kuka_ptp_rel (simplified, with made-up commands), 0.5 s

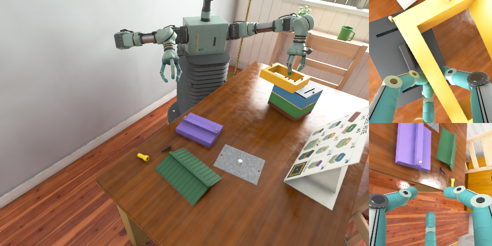R joints 107 70 -85 135 -149 100 -83, 504 -325 202, 76 -7 -64, 28 -87 42, 50, tips 0 -33 146, 28 17 146, -28 17 146. L joints 117 47 -98 80 -111 102 -61, 604 314 224, 34 -12 -93, 41 -87 26, 15, tips 0 25 146, 7 -8 142, -8 -9 142. Torso joints 182. Base. Camera 1487 -518 807, -71 19 -68, 24 97 3

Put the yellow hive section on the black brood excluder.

R: GRIP(50.1)
L: PTP_REL {A1 -0.90, A2 1.94, A3 -2.67, A4 -14.18, A5 2.15, A6 0.96, A7 -20.77}
L: GRIP(0.5)
